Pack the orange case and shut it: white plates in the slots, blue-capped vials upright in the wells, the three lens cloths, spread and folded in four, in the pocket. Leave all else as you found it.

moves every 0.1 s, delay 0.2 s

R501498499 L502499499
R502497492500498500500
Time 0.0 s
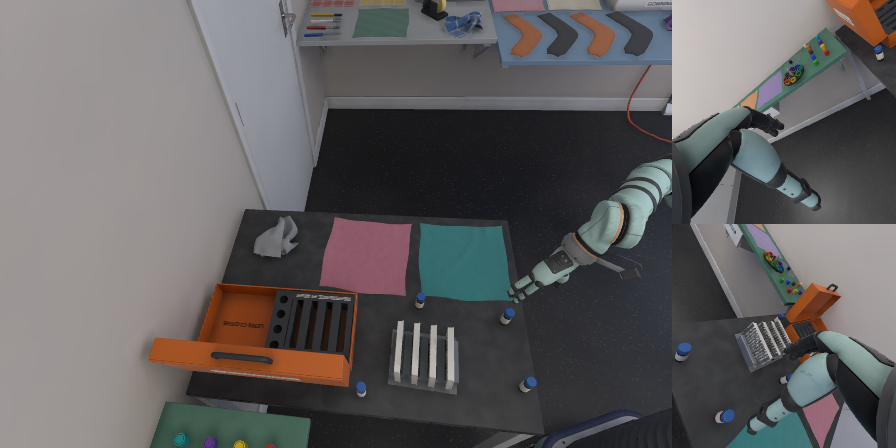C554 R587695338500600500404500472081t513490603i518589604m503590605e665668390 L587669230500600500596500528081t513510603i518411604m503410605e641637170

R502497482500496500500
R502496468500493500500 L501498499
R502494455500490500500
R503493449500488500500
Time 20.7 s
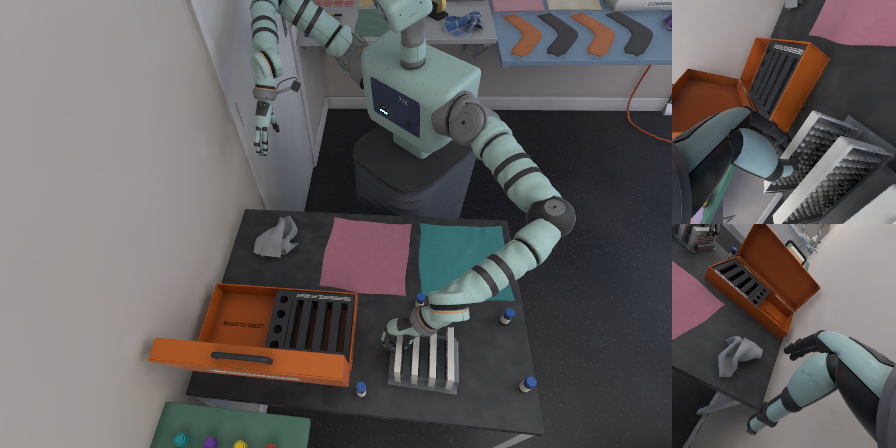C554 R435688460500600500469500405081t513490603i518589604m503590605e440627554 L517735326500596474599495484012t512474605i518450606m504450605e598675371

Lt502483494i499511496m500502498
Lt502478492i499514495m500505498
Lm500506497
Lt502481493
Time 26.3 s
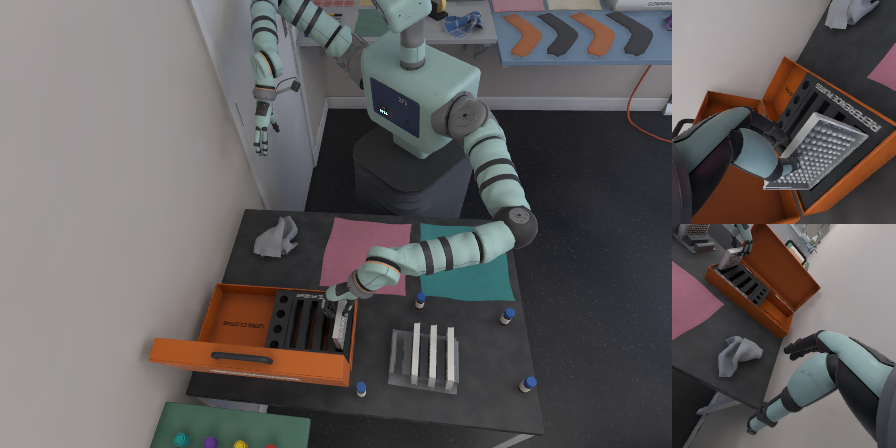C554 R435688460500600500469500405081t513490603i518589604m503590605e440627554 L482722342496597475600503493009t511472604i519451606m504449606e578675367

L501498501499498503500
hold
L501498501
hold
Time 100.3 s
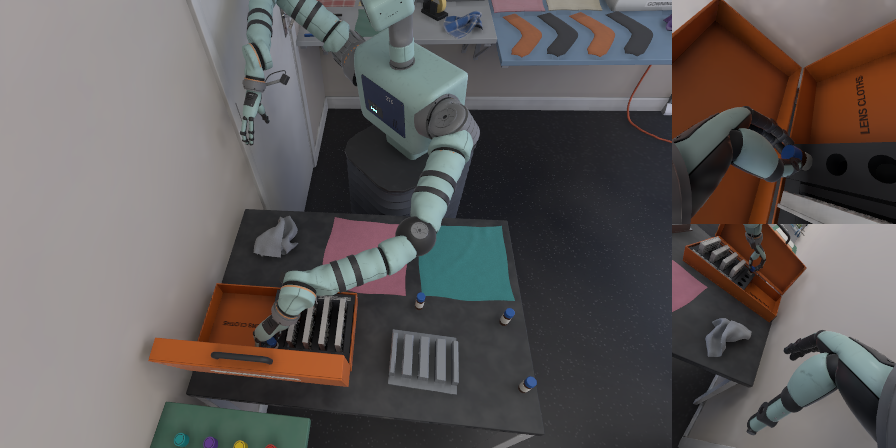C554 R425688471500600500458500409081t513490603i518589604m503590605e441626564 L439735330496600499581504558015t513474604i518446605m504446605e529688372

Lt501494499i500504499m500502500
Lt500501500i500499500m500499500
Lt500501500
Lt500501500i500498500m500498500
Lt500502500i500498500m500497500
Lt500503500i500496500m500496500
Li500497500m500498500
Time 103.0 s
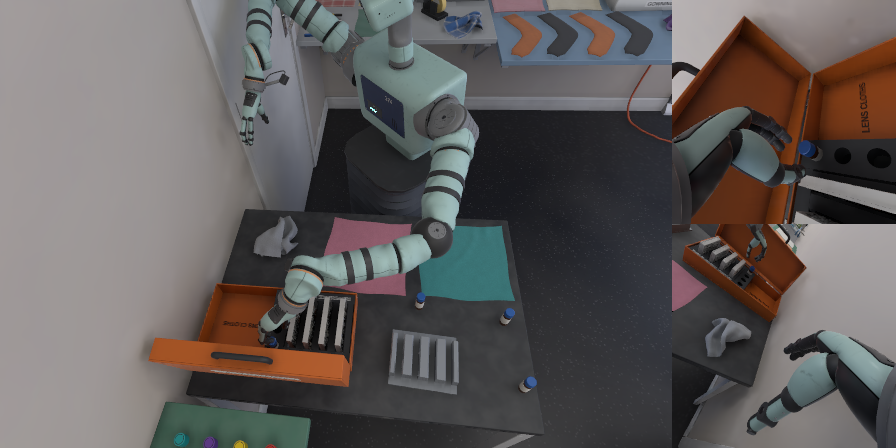C554 R425689471500600500458500409081t513490603i518589604m503590605e441626564 L450725334496600498578505562034t513484605i518437605m503438605e546684366

L547498516501495499500
L548498516501494499500
L548498515501494499500
L549498515501494499500e542475506
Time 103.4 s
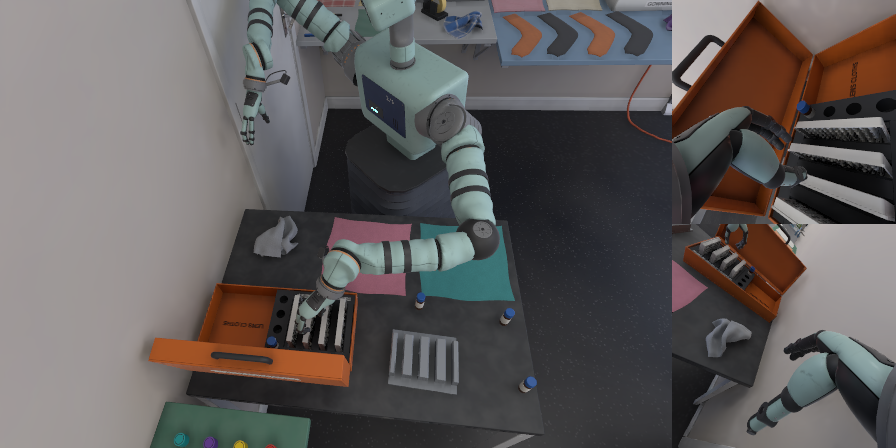C554 R425688471500600500458500409081t513490603i518589604m503590605e440626564 L471724340496600497573505568036t513485605i518437605m503437605e567679364

L549498516501494499500e540470509
L548498516501495499500
L548498516501495499500
L548498515501494499500
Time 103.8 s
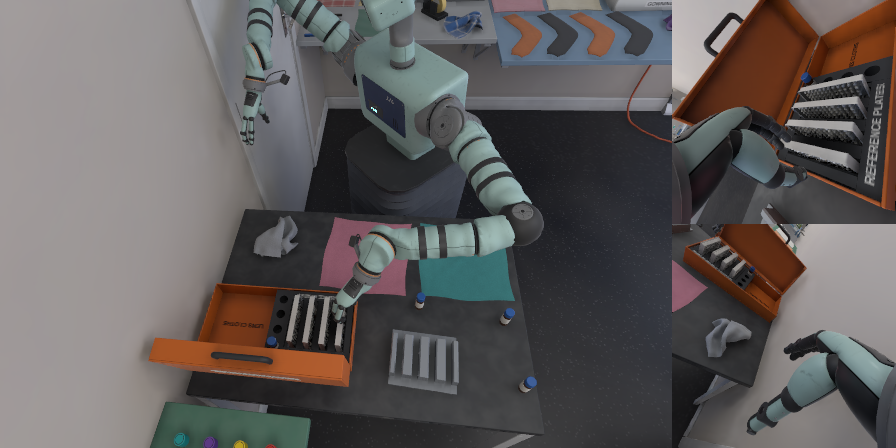C554 R425688471500600500458500409081t513490603i518589604m503590605e441626564 L492724346496600497567505574036t513485605i518437605m503437605e585666368

L548498515501494499500
L548498516500494499500
L547498516500494499500
L546500516501494499500
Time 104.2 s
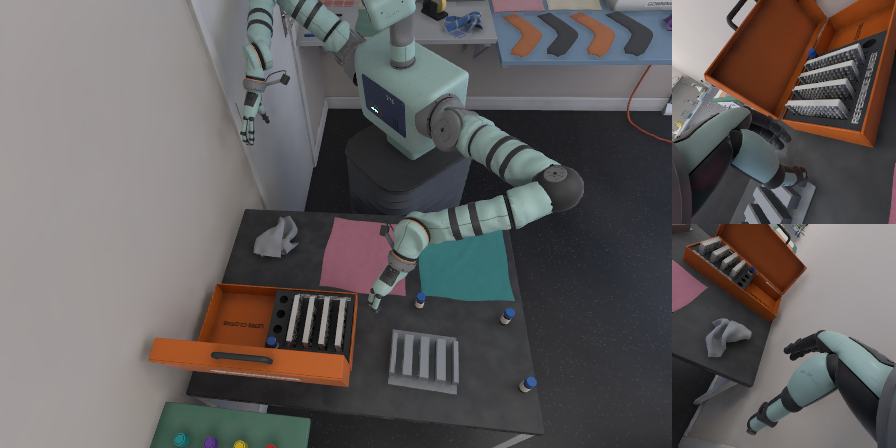C554 R425688471500600500458500409081t513490603i518589604m503590605e440626564 L510724351497600497561504579036t513485605i518437605m503437605e595652375

L543504515501494500500
L531514511501496500500
L519524506
L509525503
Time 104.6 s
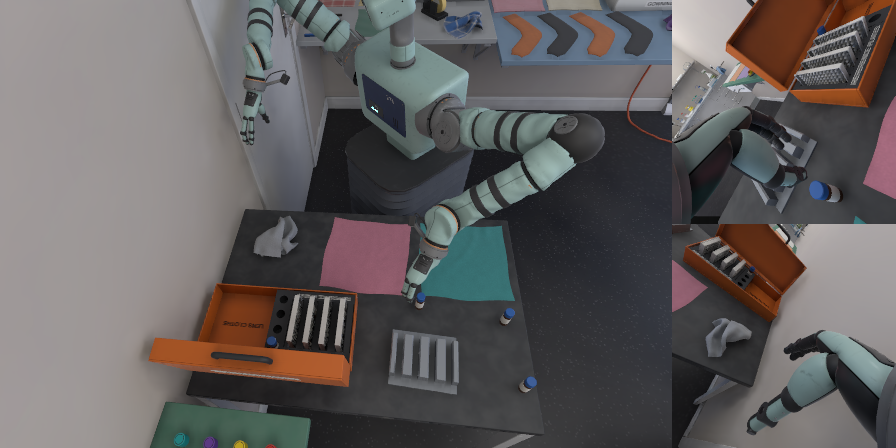C554 R425688471500600500458500409081t513490603i518589604m503590605e440626564 L532725358497600496553505585036t513485605i518437605m503437605e599632388

L503518501
L501508501
L501501502
L501498502
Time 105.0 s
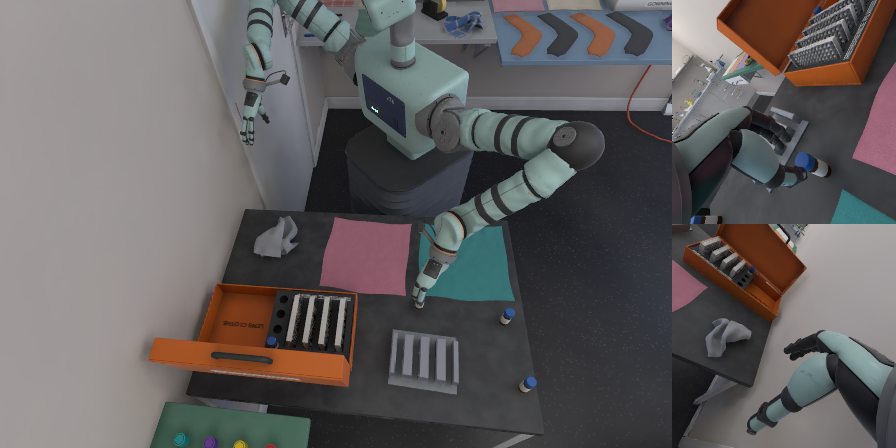C554 R425689471500600500458500409081t513490603i518589604m503590605e440626564 L535735359497600497553504585036t513485605i518437605m503437605e599638384

hold
hold
L500501500
L500503500
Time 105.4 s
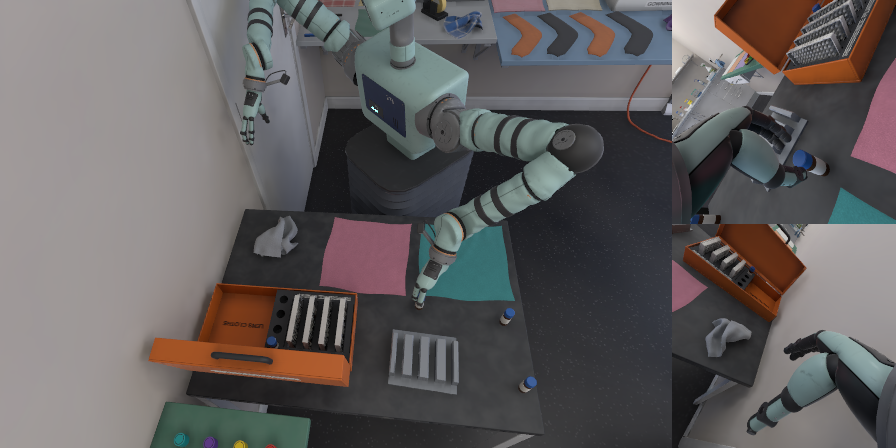C554 R425688471500600500458500409081t513490603i518589604m503590605e440626564 L535735359498600497553504585036t513485605i518437605m503437605e599638384

L501503501
L501503501499500500500
L501504501
L500504501
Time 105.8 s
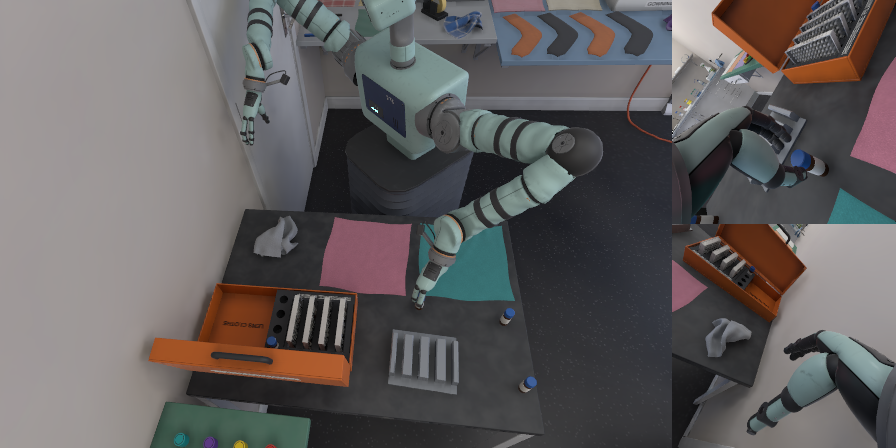C554 R425688471500600500458500409081t513490603i518589604m503590605e440626564 L535737359498600497553504585036t513485605i518437605m503437605e599640383

L500504501
L501504501
L501503501
hold
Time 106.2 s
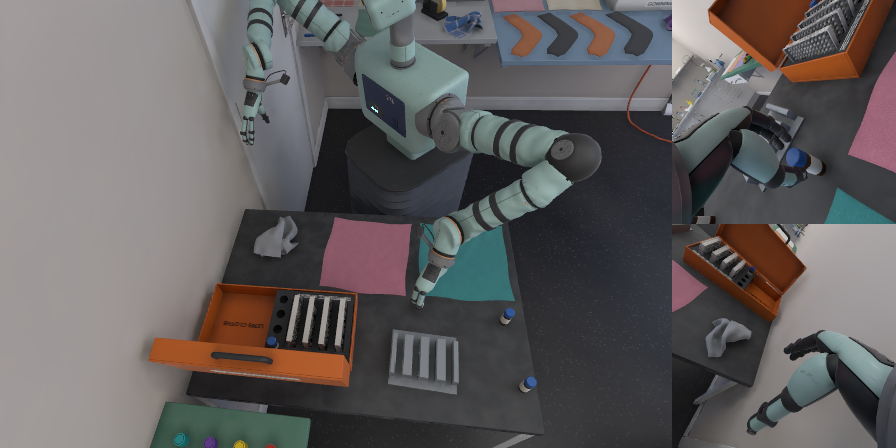C554 R425688471500600500458500409081t513490603i518589604m503590605e440626564 L535739359498600496553504585036t513485605i518437605m503437605e599642381

hold
hold
Lt500494500i500505500m500505500
hold
Lt500494500
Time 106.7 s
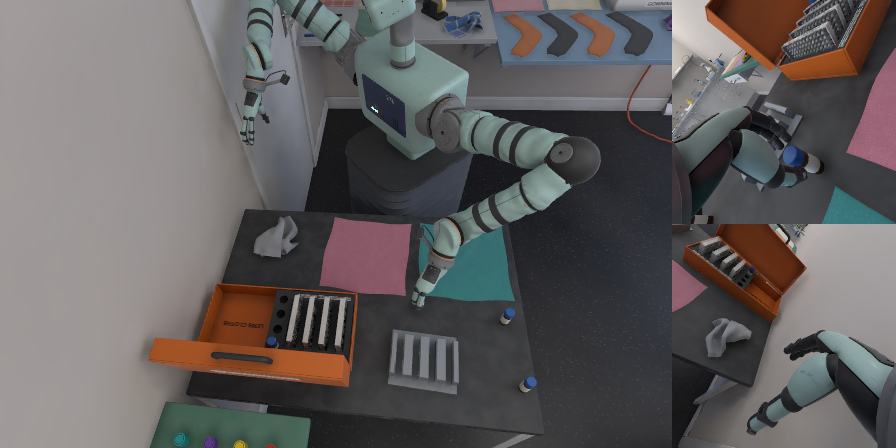C554 R425688471500600500458500409081t513490603i518589604m503590605e440626564 L535740359498600496552504585036t513485605i518437605m503437605e599643381

Lt500495500i500504500m500505500
Lt500495500i500504500
Lt500496500i500504500m500505500
Lt500496500i500504500m500505500
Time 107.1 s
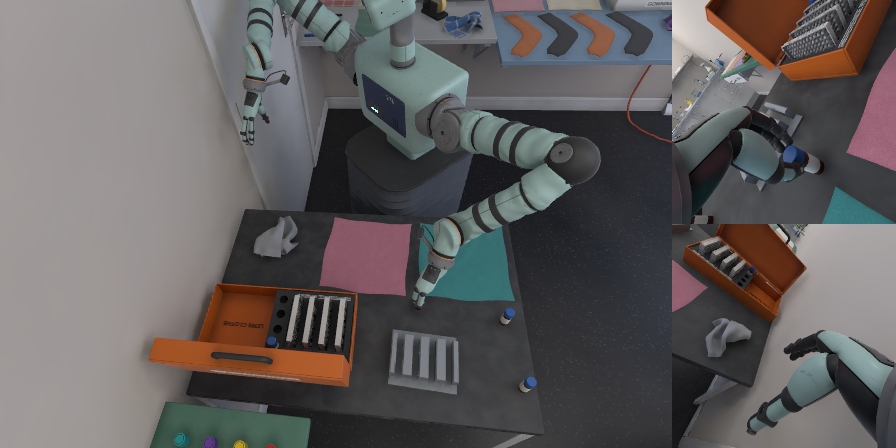C554 R425688471500600500458500409081t513490603i518589604m503590605e440626564 L535740359498600496553504585021t513477605i518443605m503444605e599643381

Lt500500499i499500500m500505500
Lm500503500
Lt500493498i499504499m500501499
Lt501486497i500508498m501502499
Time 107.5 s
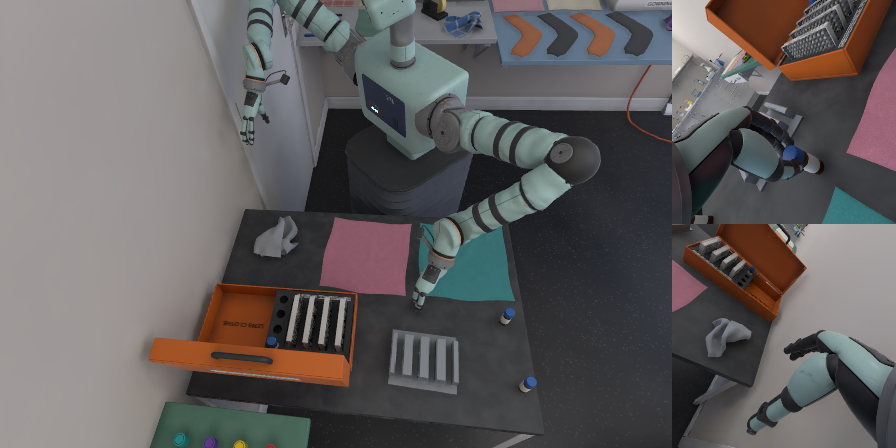C554 R425688471500600500458500409081t513490603i518589604m503590605e440626564 L535740359498600496553504585019t513477604i518445605m503448606e599643381

Lt501489498i500506499m501501499
Lt501489497i500507498m500503498
Lt501489497m500504498
Li500508498
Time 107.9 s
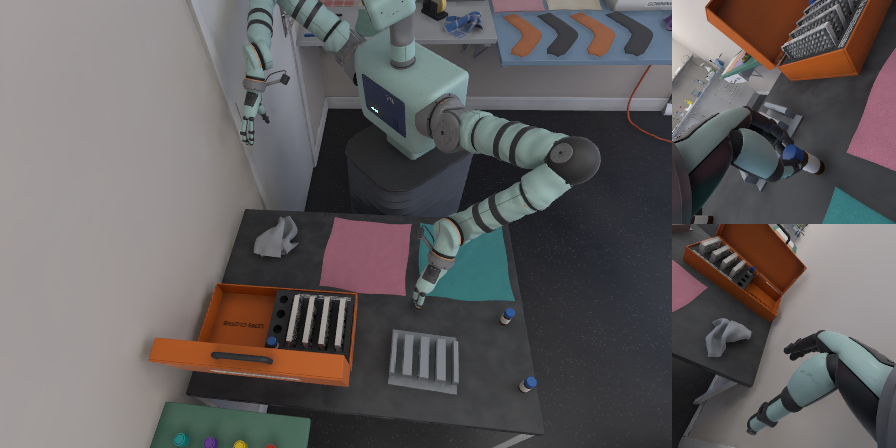C554 R425688471500600500458500409081t513490603i518589604m503590605e440626564 L535740359498600496553504585016t513474604i518445605m504447605e599643381

Lt501488497
hold
Lt501488496i499508497
Li499509497
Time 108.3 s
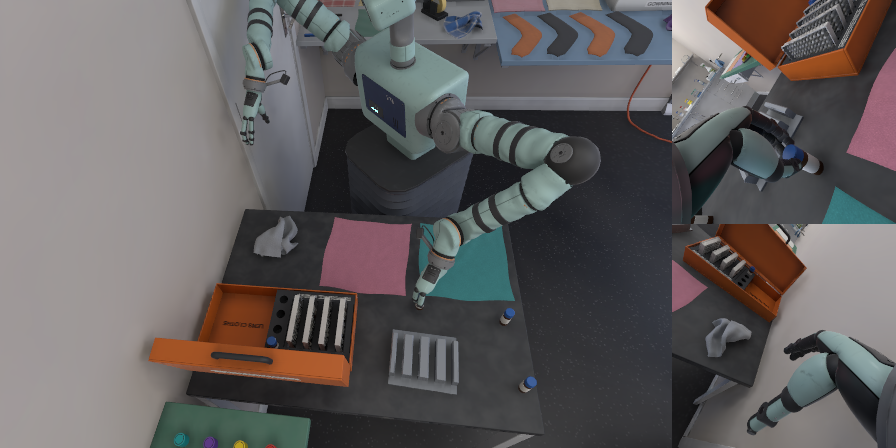C554 R425688471500600500458500409081t513490603i518589604m503590605e440626564 L535740359498600496553504585016t513474604i518445605m503447605e599643381

L501494501t501487496
L500484501
L500471501
L501460502t502486496i499509497m500505498
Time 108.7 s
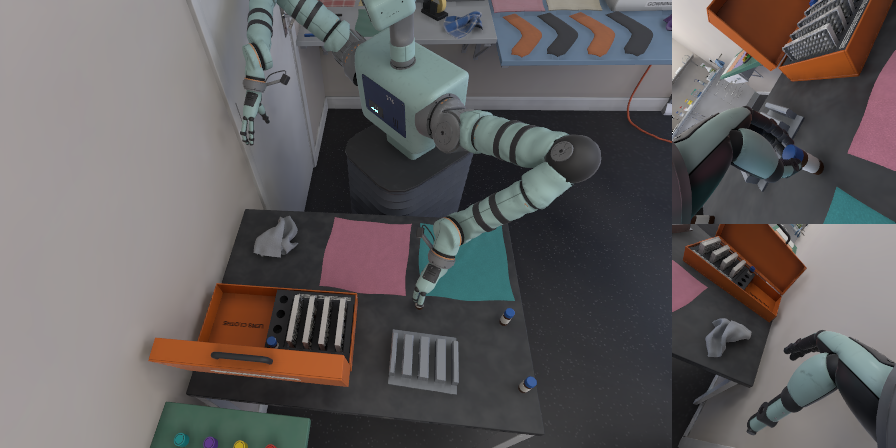C554 R425688471500600500458500409081t513490603i518589604m503590605e440626564 L535737359498600496552504585015t513474604i518446605m503447605e599640382

L497454501t502485495i499510497e502468527
L490454500
L480463497500502500500
L468478494500505500500
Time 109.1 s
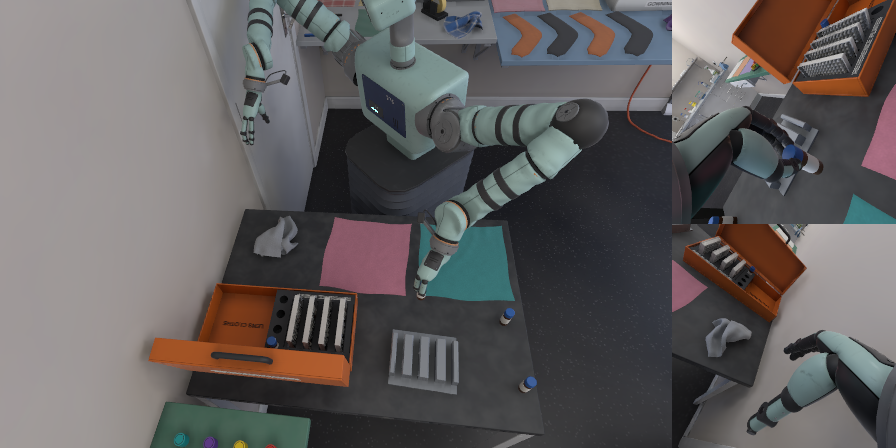C554 R425688471500600500458500409081t513490603i518589604m503590605e440626564 L533719359498600496552505585015t513474604i517446605m503448605e600626393

L460490491500508500500
L457496490500508500500
L455498491500508501500
L455499491499507501500
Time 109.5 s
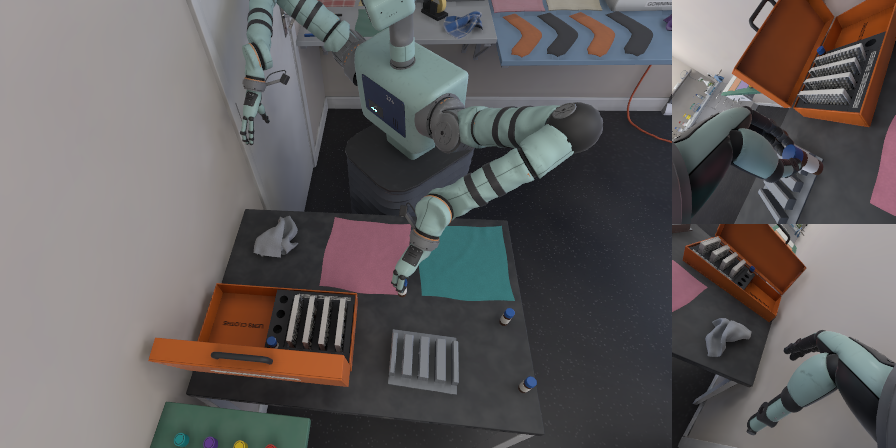C554 R425689471500600500458500409081t513490603i518589604m503590605e440626564 L516713355499600497561504579015t513474604i517446605m503448605e597635384

L455499492499507501500e480578465
Re500500498 L454499492499508501500e467564474
L453499493499508501500
L453499493499507500500
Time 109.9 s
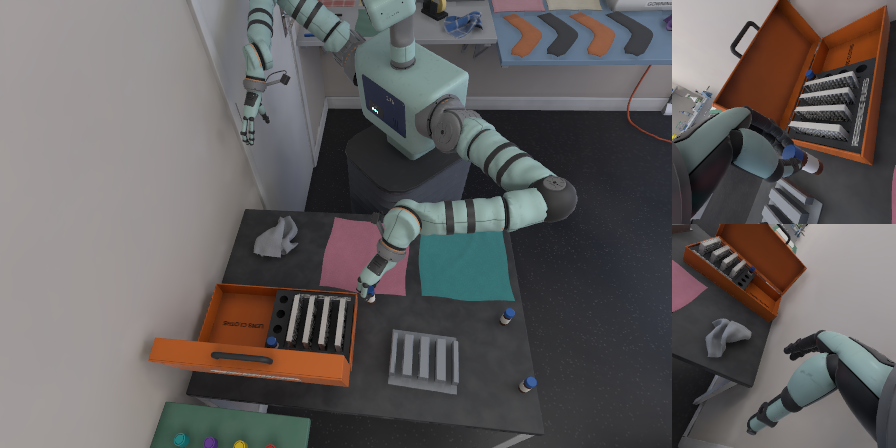C554 R426688471500600500458500409081t513490603i518589604m503590605e441626564 L496713351498600497569504572015t513474604i517446605m503448605e588666369

L453498493499507500500
L454499493499507501500
L454499492499507501500
L454499491498507501500
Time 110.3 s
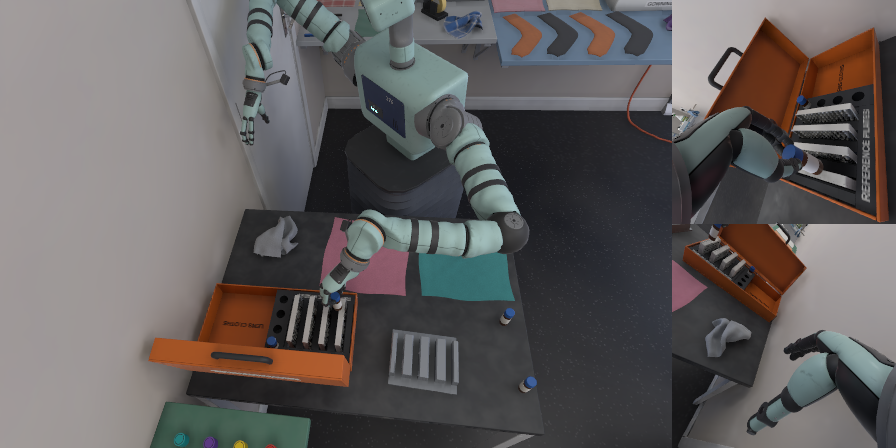C554 R425688471500600500458500409081t513490603i518589604m503590605e441626564 L476713348498600498577503564015t513474604i517446605m503448605e569680365

L454498492498508501500
L454499492499508501500
L455500493499507501500
L459503493498507501500
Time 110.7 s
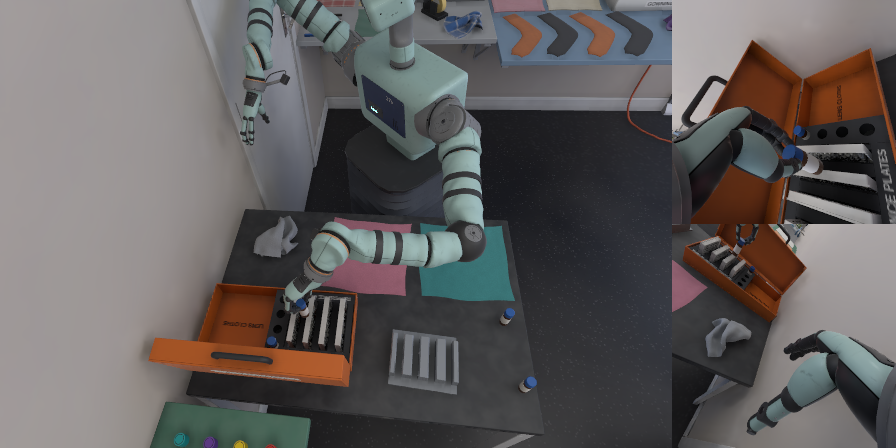C554 R425688471500600500458500409081t513490603i518589604m503590605e441626564 L458713344497600499583503555015t513474604i517446605m503448605e554684365

L469511495498505500500
L482522497
L493525499498500501500
L499521500
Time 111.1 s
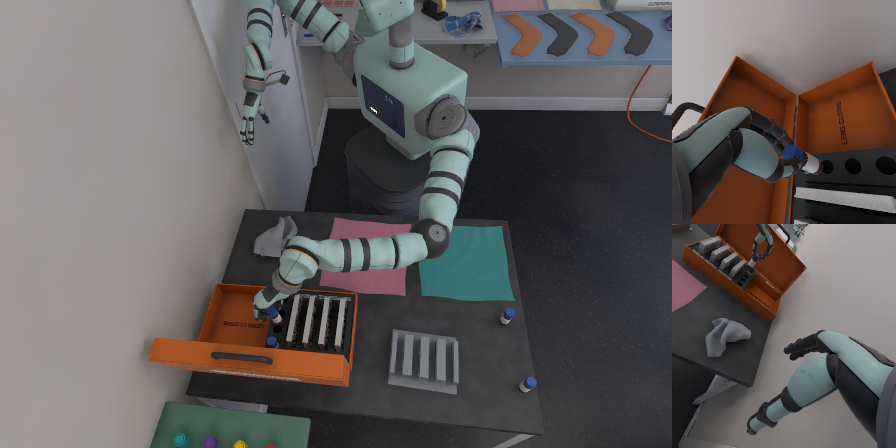C554 R425689471500600500458500409081t513490603i518589604m503590605e441626564 L441719341497600499588503548015t513474604i517446605m503448605e534687370

L501513500
hold
L501500501
hold
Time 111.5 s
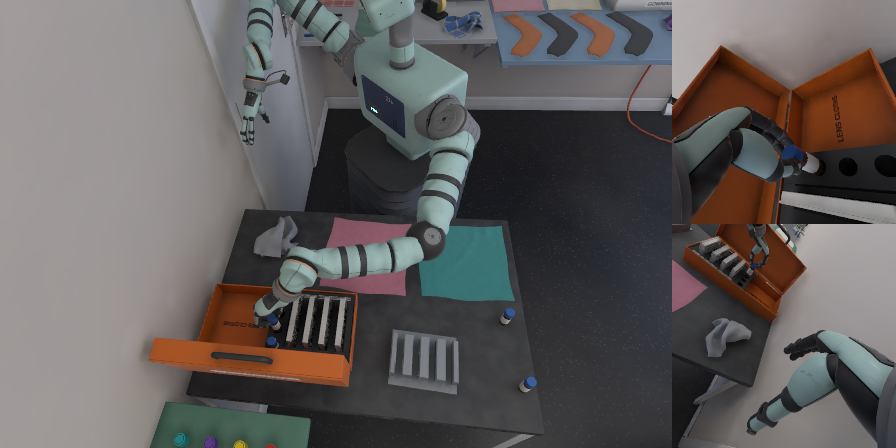C554 R425688471500600500458500409081t513490603i518589604m503590605e441626564 L441725341497600498588504548015t513474604i517446605m503448605e534691371

hold
hold
L501499500501500501500
L501500499502500501500
L501502499502500501500
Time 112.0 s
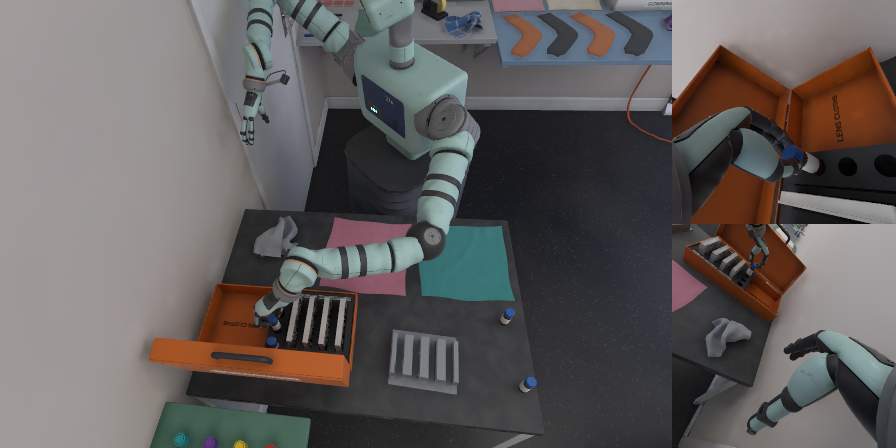C554 R425688471500600500458500409081t513490603i518589604m503590605e441626564 L441726341496600498588504548015t513474604i517446605m503448605e534691371

L501503500502500502500
L502503501501500501500t503485495i500511496
L501503501
L501503501
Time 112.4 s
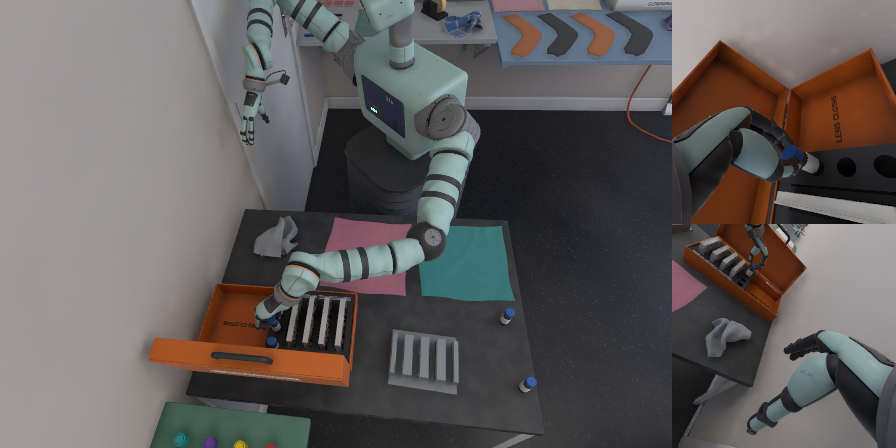C554 R425688471500600500458500409081t513490603i518589604m503590605e441626564 L441727340494600501588505548015t513474604i517446605m503448605e535692371

L501504501
L501504500
L501503500
L501503501
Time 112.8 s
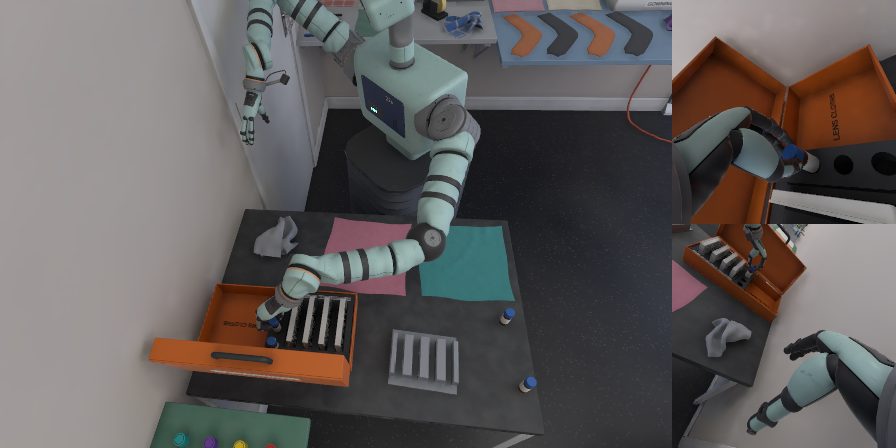C554 R425688471500600500458500409081t513490603i518589604m503590605e441626564 L441730340495600501588504548015t514474604i518446605m503448604e535693371

L501504501
L501504501
L501503501
L501503501
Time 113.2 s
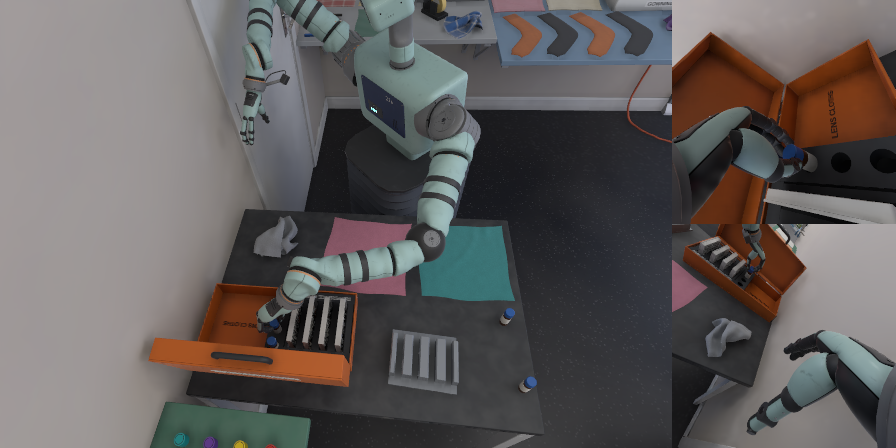C554 R425688471500600500458500409081t513490603i518589604m503590605e441626564 L441732340495600501588504548015t514474604i518446605m503448604e535694372

L501503501
L501502501
L501501501
L501501501
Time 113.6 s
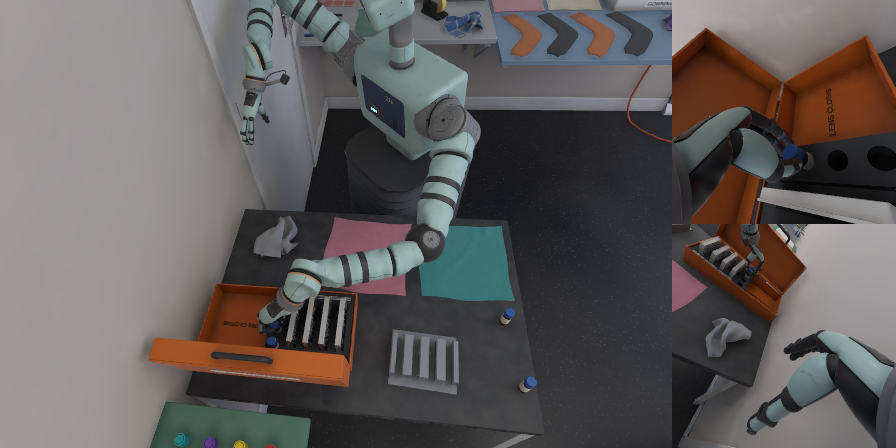C554 R425688471500600500458500409081t513490603i518589604m503590605e441626564 L441734340495600501588504548015t514474604i518446605m503448604e535695372

hold
hold
Lt500492498i499506499m500502500
Lt500501500i500501500m500501500
Li500499500m500499500
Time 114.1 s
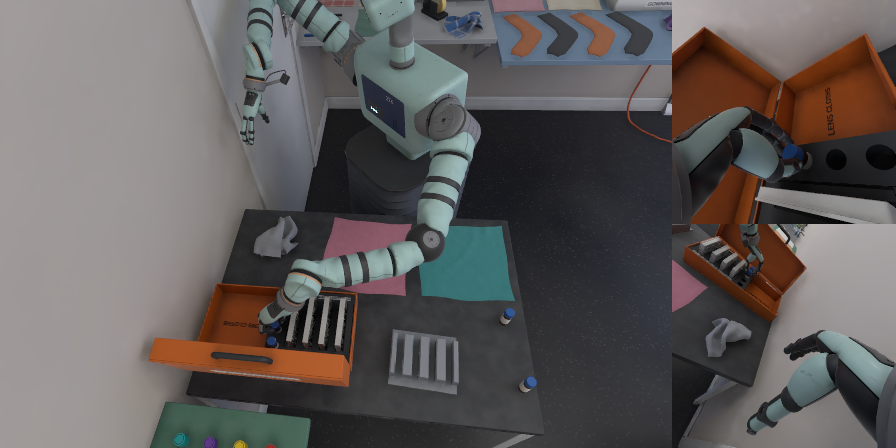C554 R425688471500600500458500409081t513490603i518589604m503590605e441626564 L441735341495600501588504548015t514474604i518446605m503448604e535695372

Lt500502500i500499500m500498500
Lt500501500i500498500m500497500
Lt500502500i500497500m500497500
Lt500503500i500497500m500497500
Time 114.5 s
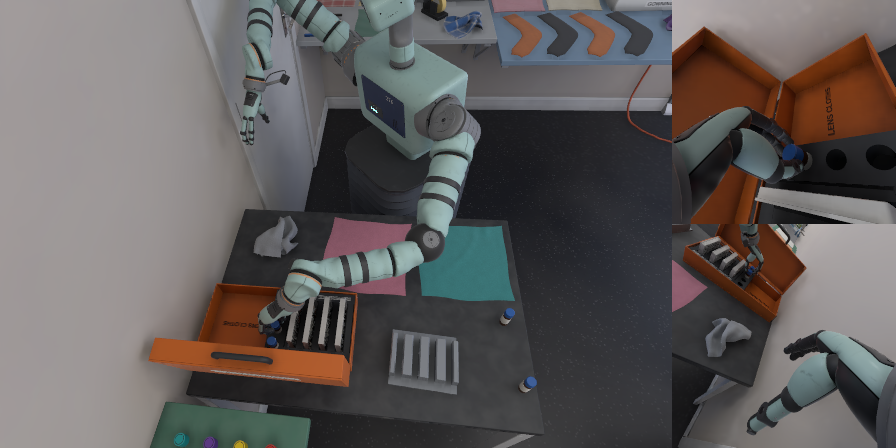C554 R425689471500600500458500409081t513490603i518589604m503590605e441626564 L441735340495600501588504548019t513476604i518444605m503446605e535695372

Lt500503500m500497500
Li499500500m500497500
hold
hold
Li500499500
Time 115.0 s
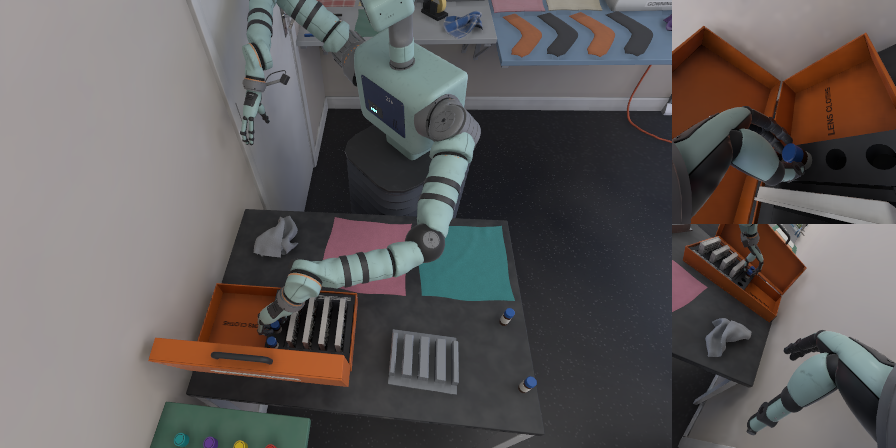C554 R425688471500600500458500409081t513490603i518589604m503590605e441626564 L441735340495600501588504548026t513480604i517441605m503441605e535695372

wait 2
L501489501t500501500
L501479500
L501475500
L501477501
L501486501
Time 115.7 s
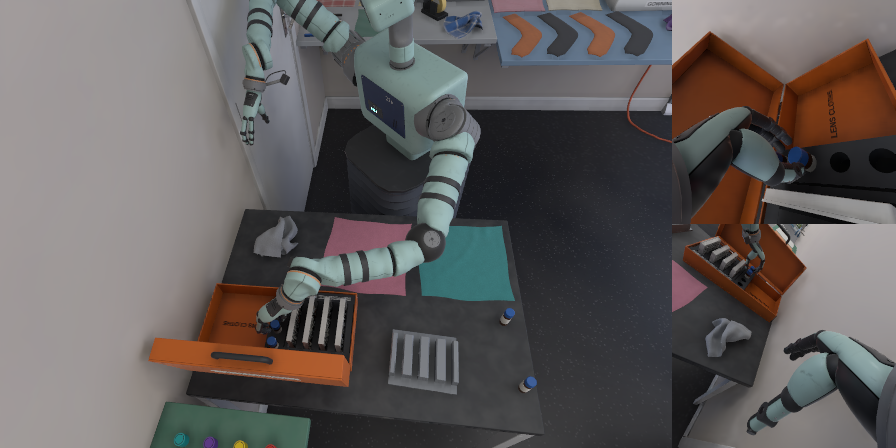C554 R425688471500600500458500409081t513490603i518589604m503590605e441626564 L441730340494600501588505548027t513480604i517441605m503441605e535692371

hold
hold
L522498500500497500500t500503500i500497500m501496500
L543497498500493500500t500505500i500496500m501495500
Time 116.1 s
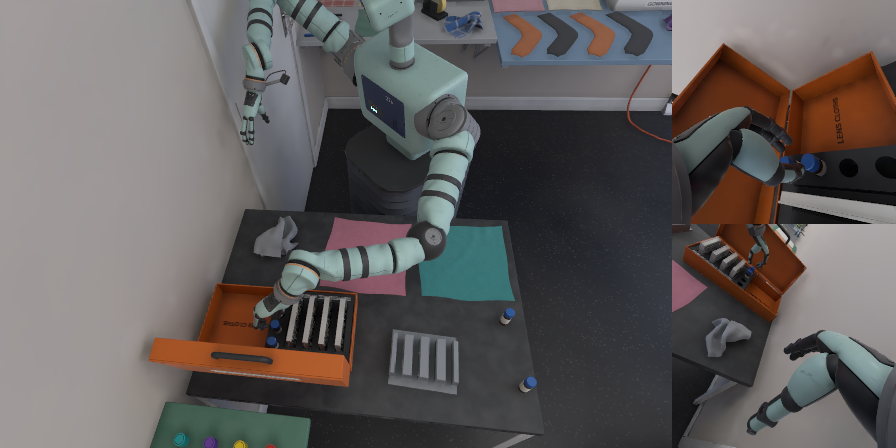C554 R425688471500600500458500409081t513490603i518589604m503590605e441626564 L441725340495600501588504548027t513480604i517441605m503441605e535691371

L551496497500492500500
L552496498500492499500
L551497498500492499500
L550497498500492499500
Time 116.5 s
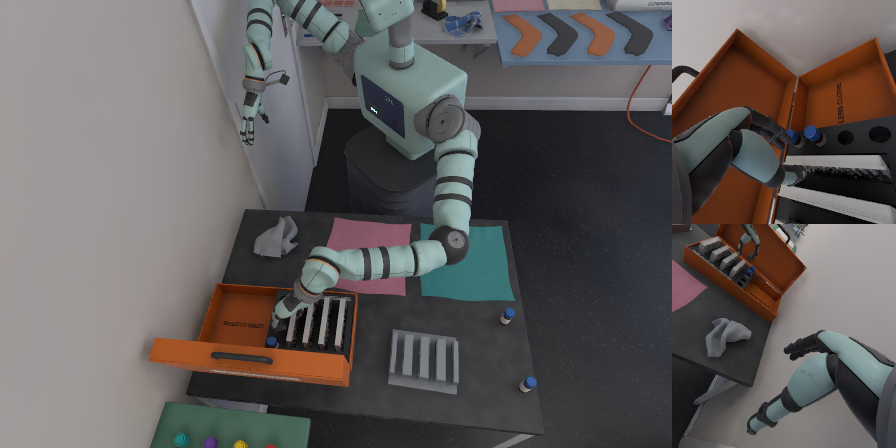C554 R425688471500600500458500409081t513490603i518589604m503590605e441626564 L458724339494600499583505556035t513484604i517437605m504437605e555690366

L550497498500492499500
L551497497500493499500
L551497496500493499500
L550497495500493499500
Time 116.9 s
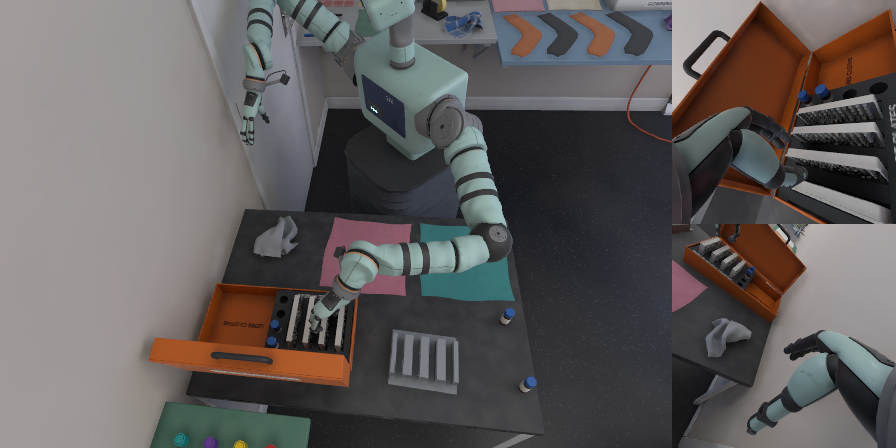C554 R425688471500600500458500409081t513490603i518589604m503590605e441626564 L480724338495600498575505566036t513485604i517437605m504436605e576684366

L550498493501493499500
L550498490501492499500
L549498488500490499500
L548498487500489499500
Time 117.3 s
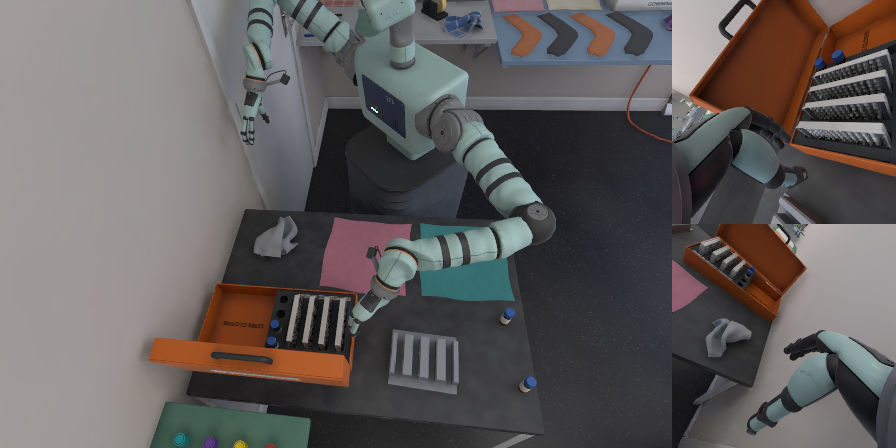C554 R425688471500600500458500409081t513490603i518589604m503590605e441626564 L502723334496600497568505573036t513485604i517437605m504436605e593669371

L548498487500490499500
L547499486500491499500e493440518
L547499486500491499500e489454516
L547498485500491500500e492468513
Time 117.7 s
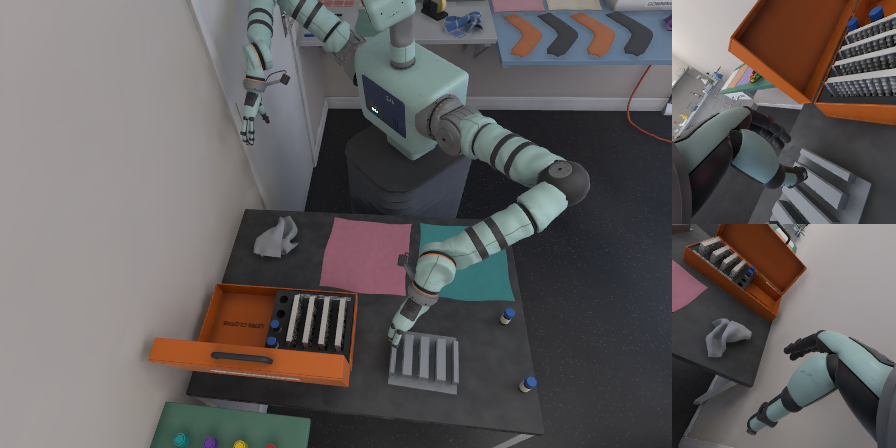C554 R425688471500600500458500409081t513490603i518589604m503590605e441626564 L523724328497600496556505583036t513485604i517437605m504436605e595643379

L548498485500491500500e495479511
L548499485500491499500
L547500486500491499500
L547499486500491499500
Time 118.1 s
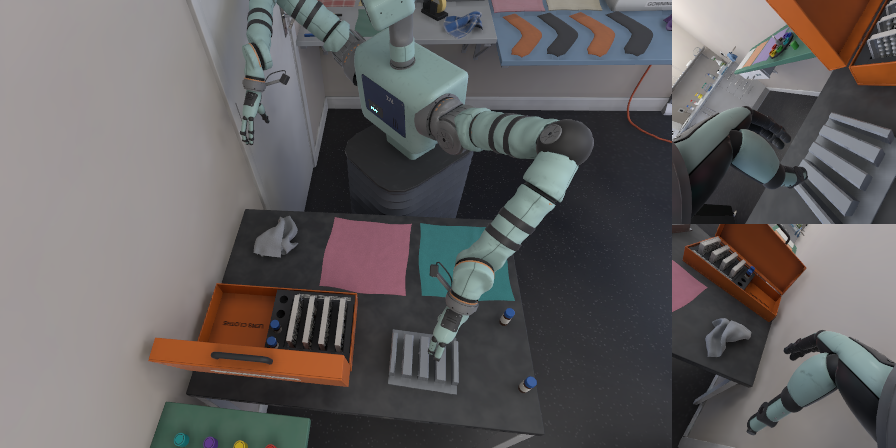C554 R425689471500600500458500409081t513490603i518589604m503590605e441626564 L543724321497600496544505590036t513485604i517437605m504436605e593632384

L547499486500491499500
L547499485500491500500
L547499485500491500500
L546499485500491499500
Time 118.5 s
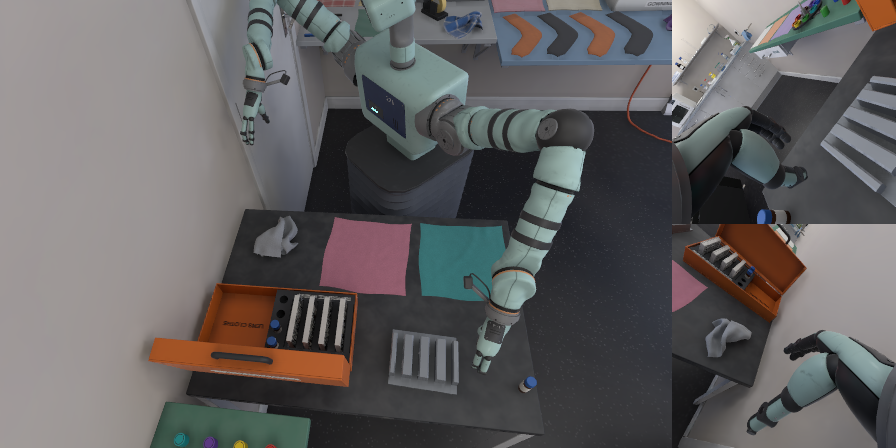C554 R425688471500600500458500409081t513490603i518589604m503590605e441626564 L561724314498600496533504594036t513485604i517437605m504436605e592630386

L542500487500491499500
L536504489499491499500
L527514492499494500500
L518523495
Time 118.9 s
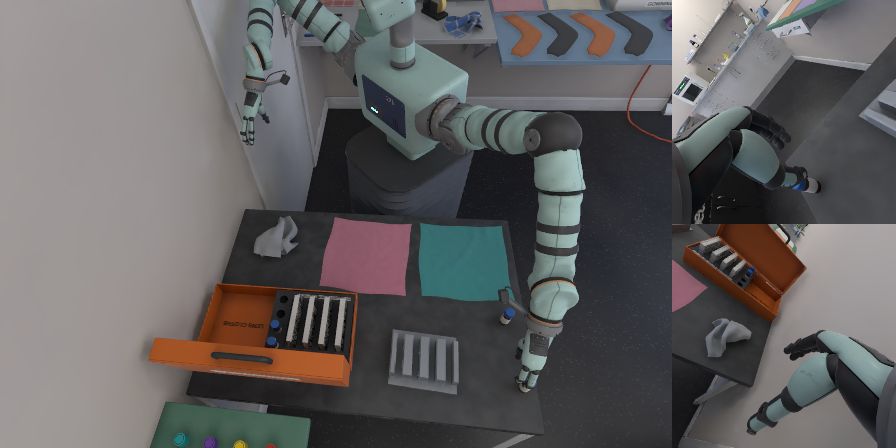C554 R425688471500600500458500409081t513490603i518589604m503590605e441626564 L583725307499600497519504598036t513485604i517437605m504436605e587631382

L509522498
L502516500
L499508501
hold
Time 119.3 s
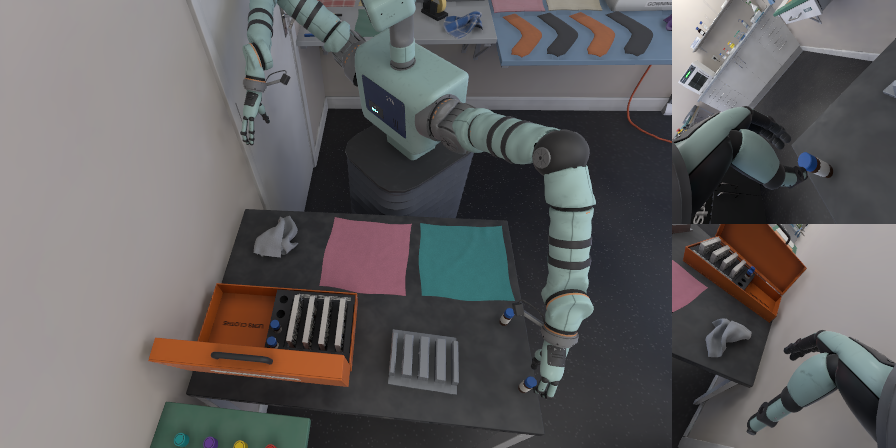C554 R426688471500600500458500409081t513490603i518589604m503590605e441626564 L590734304499600496515504599036t513485604i517437605m504436605e594640380

hold
hold
L501499501
L501501501
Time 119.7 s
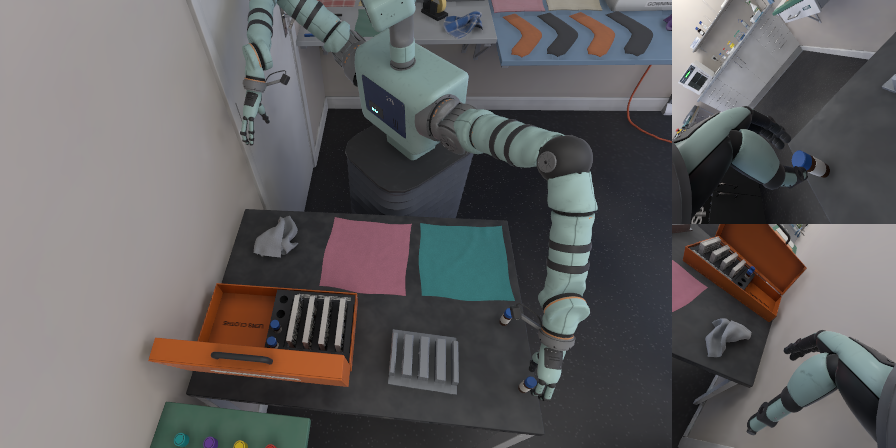C554 R425688471500600500458500409081t513490603i518589604m503590605e441626564 L589736304499600496515504599036t513485604i517437605m504436605e594641380

L501503502
L500503502
L500502501499500499500
L502502501e510506503
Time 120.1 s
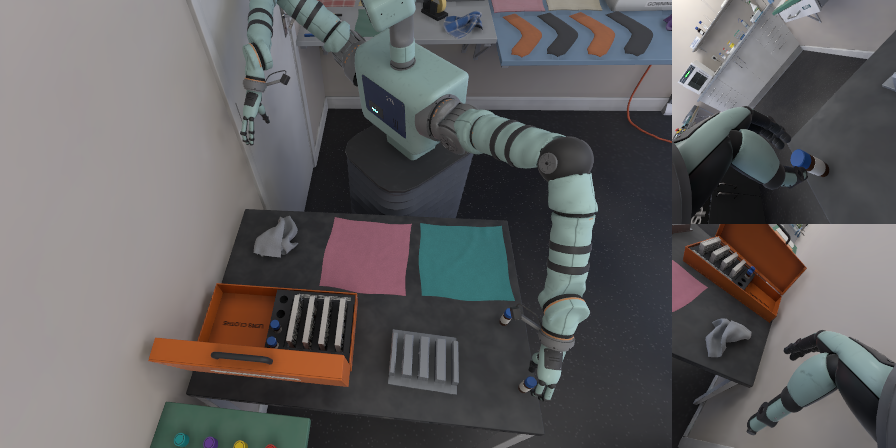C554 R425688471500600500458500409081t513490603i518589604m503590605e441626564 L590737304499600496515504599036t513485604i517437605m504436605e596642380

L501504502e511508503
L499505502e508508502
L498504502e505507501
hold
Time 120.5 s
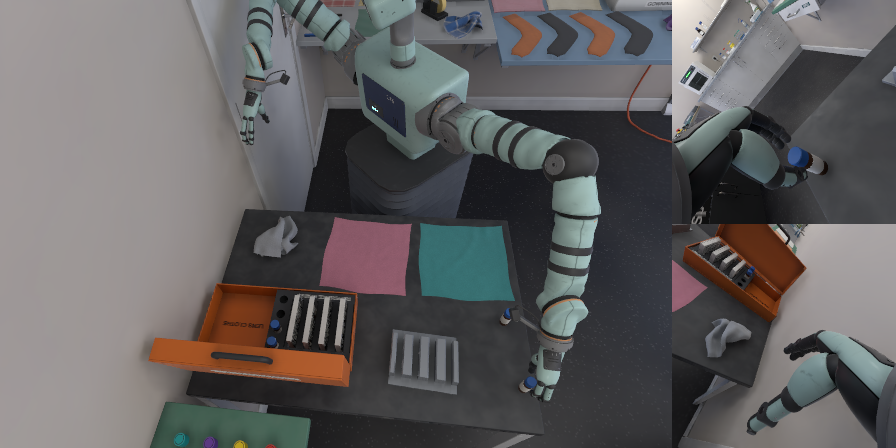C554 R425688471500600500458500409081t513490603i518589604m503590605e441626564 L590740304500600496515504599036t513485604i517437605m504436605e599645380

hold
hold
hold
hold
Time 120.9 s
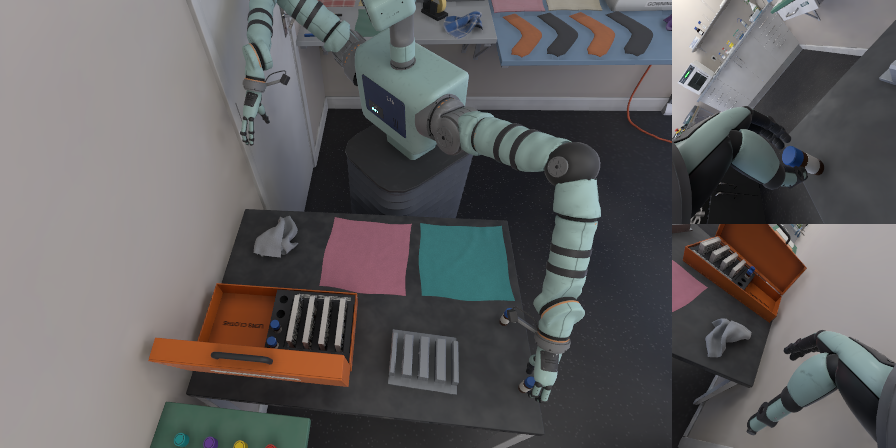C554 R425688471500600500458500409081t513490603i518589604m503590605e441626564 L589740304500600496515504599036t513485604i517437605m504436605e600646380

Lt500495500i500505500m500504500
hold
L500498502t500495500i500505500m500504500
Lt500496500i500505500m500504500
